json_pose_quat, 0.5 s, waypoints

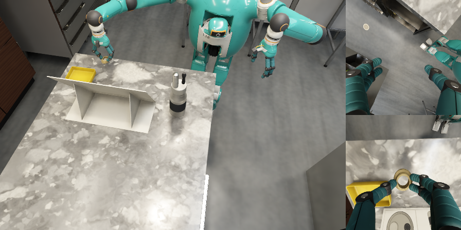R 519 -525 1012, 2 0 -100, -17 98 0, 26, tips 0 -23 145, 12 22 146, -12 19 145. L 438 270 1131, 1 -1 -100, -78 -62 0, 92, tips 0 55 145, 12 -54 147, -12 -54 147. Base. Camera 1348 129 1912, -54 -16 -82, -32 95 2
{"right": {"position": [0.519, -0.525, 1.012], "rotation": [0.011, -0.088, 0.996, 0.001], "gripper": 0.026, "thumb": [0.000, -0.023, 0.145], "index": [0.012, 0.022, 0.146], "middle": [-0.012, 0.019, 0.145]}, "left": {"position": [0.438, 0.270, 1.131], "rotation": [0.000, 0.900, -0.436, 0.006], "gripper": 0.092, "thumb": [0.000, 0.055, 0.145], "index": [0.012, -0.054, 0.147], "middle": [-0.012, -0.054, 0.147]}, "base": [0.000, 0.000, 0.000]}

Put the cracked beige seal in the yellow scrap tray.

{"right": {"position": [0.518, -0.524, 1.012], "rotation": [0.013, -0.088, 0.996, 0.000], "gripper": 0.011, "thumb": [0.000, -0.017, 0.143], "index": [0.012, 0.016, 0.145], "middle": [-0.012, 0.016, 0.144]}, "left": {"position": [0.437, 0.270, 1.132], "rotation": [0.002, 0.900, -0.435, 0.007], "gripper": 0.093, "thumb": [0.000, 0.055, 0.146], "index": [0.012, -0.054, 0.146]}, "base": [0.028, -0.076, 0.043]}
